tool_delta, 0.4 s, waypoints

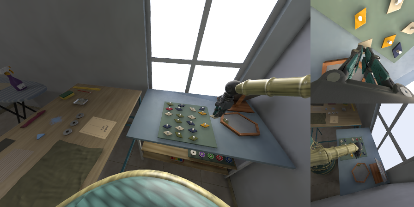R 462 575 526, -1 100 1, -12 -1 99, 10. Camera 669, 0 67 75, 100 0 0

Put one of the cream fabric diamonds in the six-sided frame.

R392441503500499515490
